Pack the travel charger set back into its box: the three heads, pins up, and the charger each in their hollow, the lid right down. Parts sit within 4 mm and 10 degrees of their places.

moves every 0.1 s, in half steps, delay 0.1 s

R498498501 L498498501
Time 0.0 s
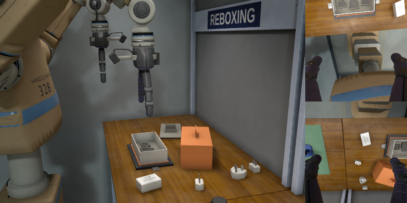C513 R494543429500600500483500598126t500426646i500574647e467464381 L457533492500600500517500402126t500575646i500426647e431456542

R498492501e507504502 L496494501
R496480499e516502500 L496482499e513494501
R496466499e522494498 L496466499e519484501
R498454501e521484501 L498452501e519474501
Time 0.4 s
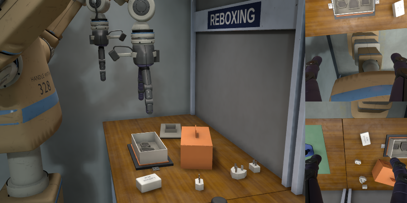C513 R494541429500600500483500598126t500426646i500574647e468464381 L456530492500600500517500402126t500575646i500426647e432455542

R498442501e512470505 L498442501e512466499
R496446501e505462505 L498446501e510466497
R496452501e501460504 L496454499e510466497
R496458499e501460504 L496458499e512468499
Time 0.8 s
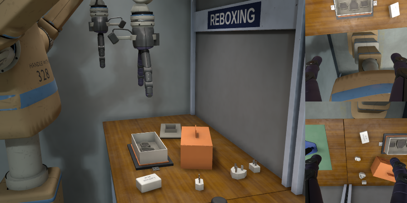C513 R494530429500600500483500598126t500426646i500574647e470458381 L457519492500600500517500402126t500575646i500426647e434448543

R496458499e501460504 L498458501e512468499
R498458501e503460503 L498458501e512468499
R498456501e501458504 L496456501e512466499
R496462501e503462503 L496460499e510468499
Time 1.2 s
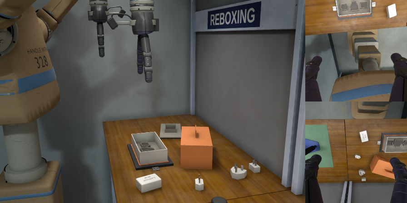C513 R494521429500600500483500598126t500426646i500574647e470449381 L457511492500600500517500402126t500575646i500426647e436441542

R496472499e506470500 L496472501e511472501
R496488499 L496490501
L498496501
hold
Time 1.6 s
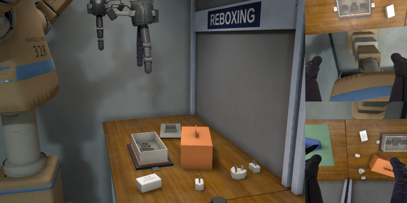C513 R494517429500600500483500598126t500426646i500574647e471443381 L456507492500600500517500402126t500575646i500426647e438436543

hold
hold
B500500501
B501502507
B502505517
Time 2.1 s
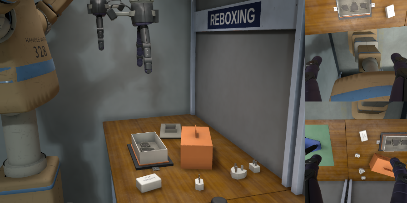C513 R494517429500600500482500598126t500426646i500574647e471443381 L457507492500600500518500402126t500575646i500426647e438436543

B504508528
B505510538
B506513548
B507516558
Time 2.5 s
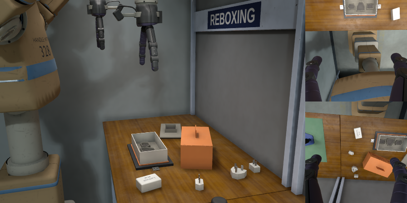C513 R497517442500600500474500596126t500426646i500574647e477443390 L454507501500600500526500404126t500575646i500426647e432436549

R496496501 B509518565
B509520571
B510522577
B510523580
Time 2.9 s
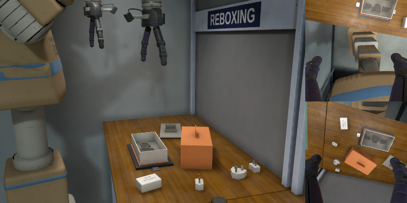C513 R500517470500600500456500590126t500426646i500574647e490443413 L446507520500600500544500410126t500575646i500426647e416436562

B510524584
B510524584
B510523582
B509522580
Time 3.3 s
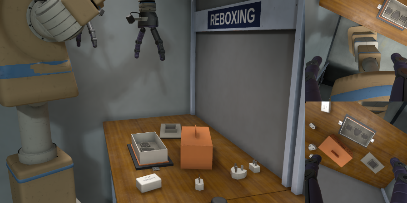C513 R495517505500600500435500576126t500426646i500574647e499443447 L431507541500600500565500424126t500575646i500426647e393436574

B509521575
B509520572
B508518564
B507516557
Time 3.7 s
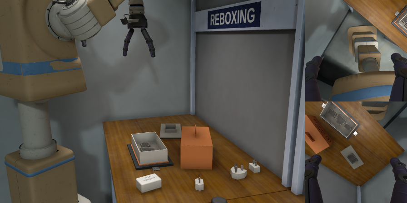C513 R484517535500600500420500561126t500426646i500574647e500443480 L414507556500600500579500439126t500575646i500426647e369436580

B506513547
B505510538
B504508527
B502505516
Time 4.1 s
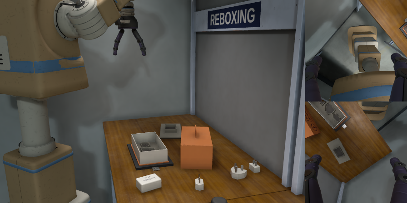C513 R474517551500600500413500550126t500426646i500574647e497443501 L402507563500600500587500450126t500575646i500426647e352436581

hold
hold
hold
hold
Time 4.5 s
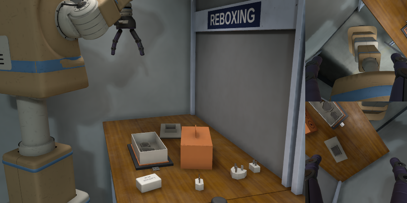C513 R473517553500600500412500548126t500426646i500574647e496443505 L400507564500600500588500452126t500575646i500426647e349436581

hold
hold
hold
hold
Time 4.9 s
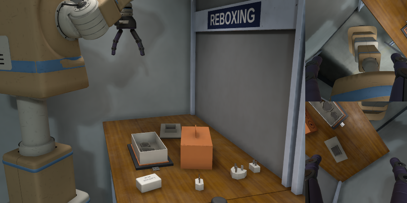C513 R473517553500600500412500548126t500426646i500574647e496443505 L400507564500600500588500452126t500575646i500426647e349436581

R499518496t500502500i500498500e503506503
R499544498t500512500i500488500e505510505
R499578498e514526513
R501602498500502500500t500510499i500489499e520546521
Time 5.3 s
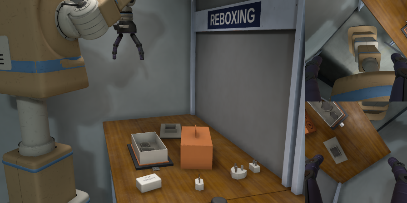C513 R473523553500600500412500548117t500433647i500566647e497444505 L400507564500600500588500452126t500575646i500426647e349436581

R505618495t500507499i500490499
R511628493502504499500t500506500i500489500
R521626492502504499500t500506500i500488500
R530620488502506499500t500506500i500487500
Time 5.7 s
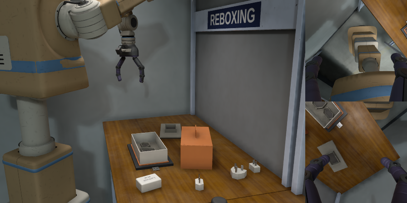C513 R475549553500600499413500550094t500443646i500553647e502456510 L400507564500600500588500452126t500575646i500426647e349436581

R543592484t500507500i500488500
R559564480502504499500t500508500i500495500e532540481
R584532473502504499500t500508500i500495500e540516458
R606512465502504499500t500508500e544504442
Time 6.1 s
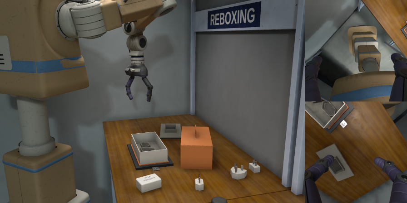C513 R486567550500600500415500553074t500452646i500542647e508470510 L400506564500600500588500452126t500575646i500426647e349436581

R618502460500504500500t500503500i500499500e546506434
R620502455500504500500t500503500i500489499e544518432
R619502449500504500500t500504500i500499500e539522431
R617502443499506498500t500508500i500489499e532520435
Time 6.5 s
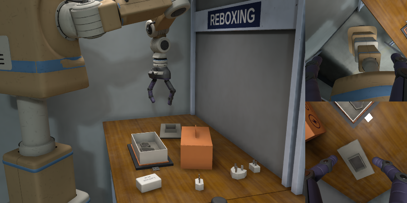C513 R511569541499600500417499555062t500457646i500536646e518472496 L400507564500600500588500452126t500575646i500426647e349436581

R615502435499506498500t500502500i500504500e526518437
R608502433499504498500e522524442
R606500424499504498500t500498500
R599500415499504498500
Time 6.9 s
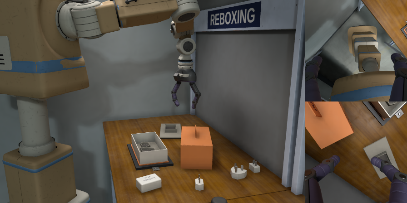C513 R535570528499600500419499558059t500461646i500537646e524476482 L400507564500600500588500452126t500575646i500426647e349436581

R591502407501504498500
R582502399
R570502392
R562502386
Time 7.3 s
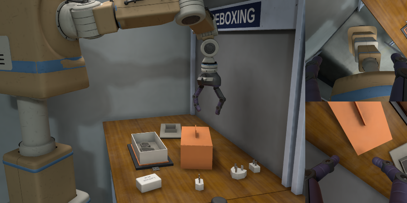C513 R554571508499600501420499560061t500460646i500538646e527479468 L400506563500600500588500452126t500575646i500426647e349436581

R548502381
R539504375e496526431
R528504374
R521508370
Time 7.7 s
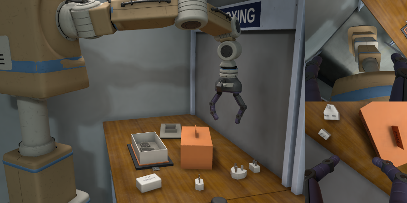C513 R565573483499600501420499560061t500460646i500538646e526482453 L400506564500600500588500452126t500575646i500426647e349436581

R511518387
R503534406
R495562435
R491586459
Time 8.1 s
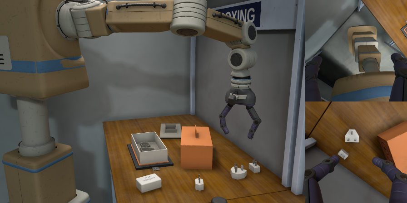C513 R568579461500600501420499560061t500460646i500538646e523487440 L400506563500600500588500452126t500575646i500426647e349436581

R490578480
R493558489e505524519
R493526498e505518509
R493506498
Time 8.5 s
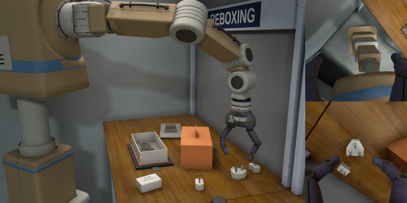C513 R566594457499600500420499560061t500460646i500538646e523491442 L400507564500600500588500452126t500575646i500426647e349436581

R496496501
hold
R498498501
R500510500
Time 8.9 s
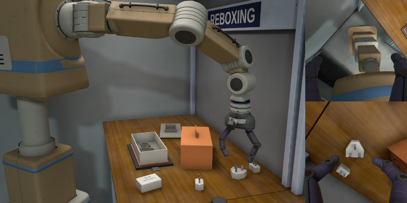C513 R566595457500600500420500560061t500460646i500538646e523492441 L400506563500600500588500452126t500575646i500426647e349436581

R502526501
R502538499
R500540500499502498500t500505500i500495500
R498534499
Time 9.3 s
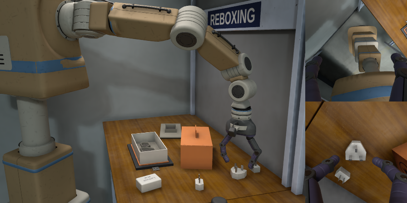C513 R567601457500600500420500560061t500461646i500538646e524495445 L400507564500600500588500452126t500575646i500426647e349436581

R498524499t500505500
R498510499t500505500i500495500
Rt500505500i500495500
Rt500505500
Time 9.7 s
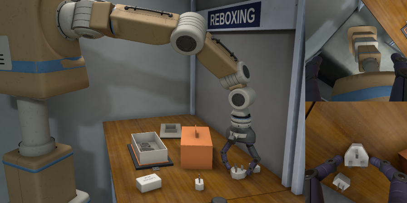C513 R568606457500600500420500561049t500467646i500533646e524498449 L400507564500600500588500452126t500575646i500426647e349436581

Rt500505500i500496500
Rt500502500i500496500
Rt500503499i500495499
Rt500506498i500489498
Rt500510497i500485496
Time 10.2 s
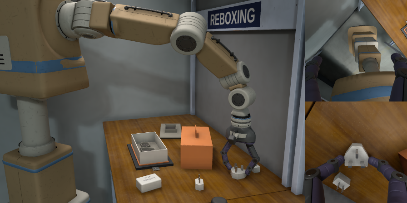C513 R568606457500600500420500561043t500471646i500530646e524498448 L400507564500600500588500452126t500575646i500426647e349436581

hold
R496496499t500510498i500485497
R496484499
R496464501500498500500
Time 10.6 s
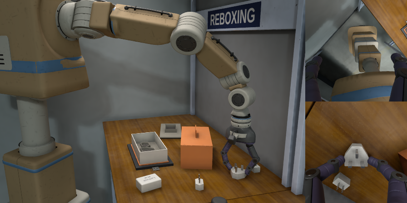C513 R567606457500600500420500561041t500471646i500529646e524498448 L400507564500600500588500452126t500575646i500426647e349436581

R489434505500490500500i500485496
R476404511500476500500
R460392519500456500500
R440400531501434502500
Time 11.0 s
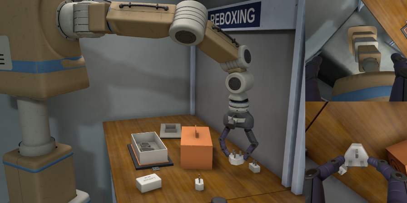C513 R565591459501600500414501551041t500471646i500529646e523492441 L400507564500600500588500452126t500575646i500426647e349436581

R428422538499420502500
R420444542498414501500
R417464545498414501500
R415478546499416502500
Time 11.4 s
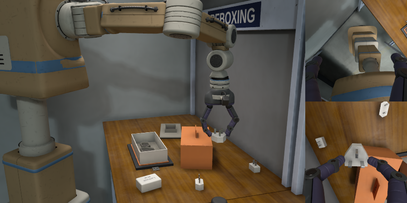C513 R551577467501600500400501497041t500471646i500529646e518489429 L400507564500600500588500452126t500575646i500426647e349436581

R413486546499416502500
R411494547501416502500
R411500547501416502500
R411506547501416502500
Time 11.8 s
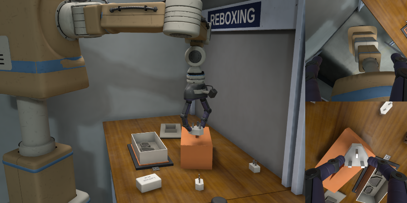C513 R533575476501600500419501441041t500471646i500529646e518489429 L400507564500600500588500452126t500575646i500426647e349436581

R412508549501414502500
R412510549499416502500
R410512549499418502500
R404516551501418502500
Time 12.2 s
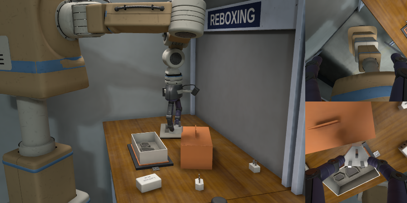C513 R516578487501600499468500405041t500471646i500529646e522489437 L400507564500600500588500452126t500575646i500426647e349436581

R400526552501426502500e523510608
R402536552501442502500e515516624
R419550545501460502500
R449564526501482502500
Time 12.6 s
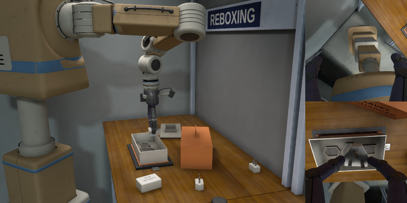C513 R496585498500600500517500401041t500471646i500529646e527491460 L400507564500600500588500452126t500575646i500426647e349436581

R476566511
R492558500502500499500
R499536498
R499516498
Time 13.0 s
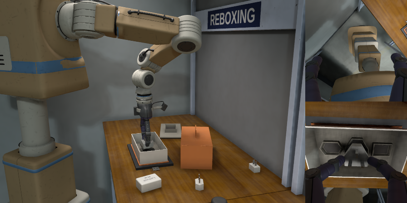C513 R492598500500600499521499402041t500471646i500529646e526499470 L400506563500600500588500452126t500575646i500426647e349436581

Rt500510498i500486497
Rt500506499
Rt500502501i500500502
hold
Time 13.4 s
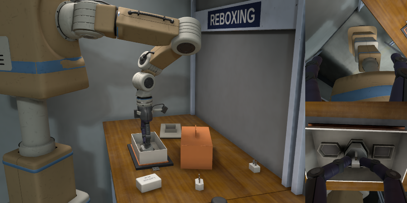C513 R492599500500600500521500402013t500484643i500513643e526501470 L400507564500600500588500452126t500575646i500426647e349436581

R498496499t500501501i500501501
R496494499i500499500
Rt500502500i500498500
R496494499t500502500i500498500
Ri500498500
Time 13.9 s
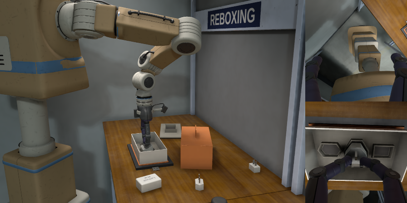C513 R492599500500600500521500402013t500485645i500514645e526500470 L400507564500600500588500452126t500575646i500426647e349436581

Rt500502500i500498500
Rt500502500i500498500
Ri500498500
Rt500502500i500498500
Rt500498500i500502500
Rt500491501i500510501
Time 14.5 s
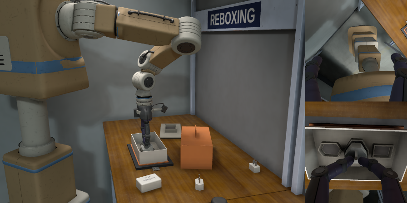C513 R492599500500600500521500402006t500488645i500511645e526500470 L400507564500600500588500452126t500575646i500426647e349436581

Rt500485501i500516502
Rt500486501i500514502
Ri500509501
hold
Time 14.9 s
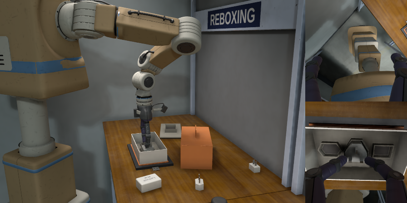C513 R492599500500600500521500402035t500473646i500525646e526500470 L400507564500600500588500452126t500575646i500426647e349436581

hold
hold
hold
R498476499t500496500i500505500
R501452496
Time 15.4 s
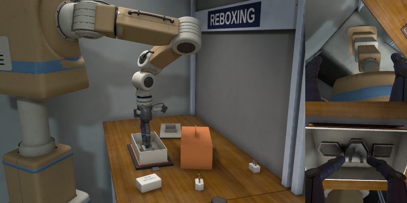C513 R492598500500600500521500402040t500471646i500528647e526500470 L400507564500600500588500452126t500575646i500426647e349436581

R515434488i500504500
R534428474501500496500
R564432454502500491500
R588446436501500487500
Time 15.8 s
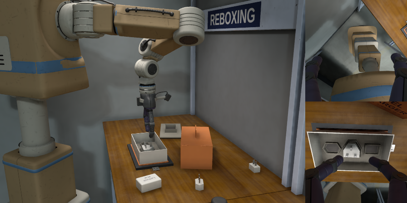C513 R497585497502600501521501402048t500467646i500532647e527494463 L400507564500600500588500452126t500575646i500426647e349436581

R604462426502500483500
R609474429504500478500
R613482434504500476500
R615486442503500474500
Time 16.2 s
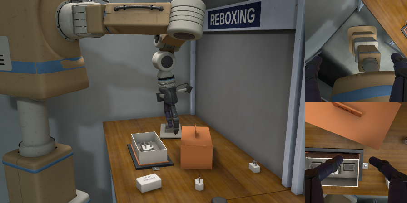C513 R519578482514599504521501402048t500467646i500532647e521490435 L400506563500600500588500452126t500575646i500426647e349436581

R616492448503500474500e457506433
R622496452505502474500
R624504460505502474500
R629510463505500474500
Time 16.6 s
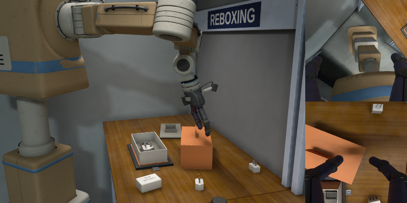C513 R545577472530595507520500402048t500467646i500532647e512490420 L400506564500600500588500452126t500575646i500426647e349436581

R629518471505500474500
R620530478504500476500
R609550483503500481500
R589564486503500487500
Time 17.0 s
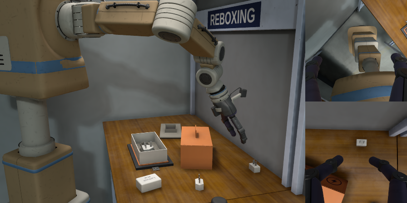C513 R571583466544589509520500402048t500467646i500532647e513490420 L400507563500600500588500452126t500575646i500426647e349436581

R558562492502500491500
R525550499502498493500
R502528501
R496510501
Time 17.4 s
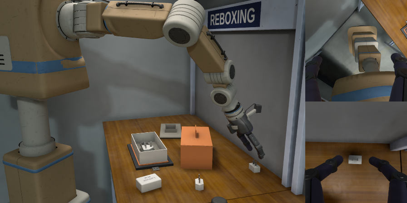C513 R582596464549587510521500402048t500467646i500532647e519492431 L401507564500600500588500452126t500575646i500426647e349436581

hold
hold
hold
hold
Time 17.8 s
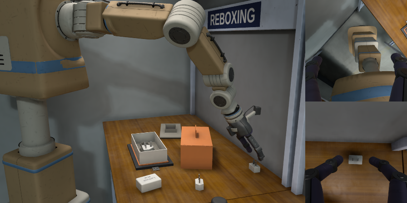C513 R582596465549587511521500402048t500467646i500532647e520492433 L400506563500600500588500452126t500575646i500426647e349436581

R496496501
hold
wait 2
R498510501500502500500
R500524500
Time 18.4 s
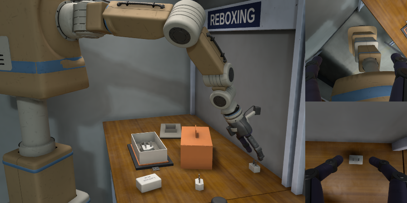C513 R582596465549587511521500402048t500467646i500532647e520492433 L400507564500600500588500452126t500575646i500426647e349436581

R500536500
R500538500t500505500i500495500e507524533
R498534499e505528526
R495524497t500505500i500495500
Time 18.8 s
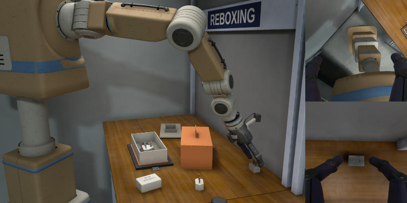C513 R583603465549587510520500402046t500468646i500531647e522496439 L400507564500600500588500452126t500575646i500426647e349436581

R496510501t500505500i500495500
Rt500505500i500495500
Rt500505500i500495500
Rt500505500i500495500
